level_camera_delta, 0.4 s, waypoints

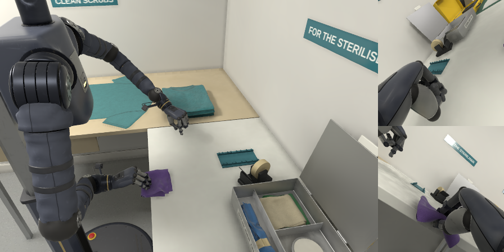R -177 745 711, 73 66 16, 64 -75 14, 1, tips 15 35 126, 22 51 126, 4 51 126, -13 47 122, -28 49 109. L -44 691 973, 29 93 -23, -73 37 58, 0, tips 21 -44 80, 17 -48 125, 6 -44 74, -10 -40 66, -22 -39 60. Base. Camera 1611, -1 56 83, 100 1 0

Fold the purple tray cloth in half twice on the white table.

R504488500498500509499t501515496i499492497m500496498r500500500l500500500 L505500505500501500500t500500500i499499501m500500500r500500500l500500500 B500500500
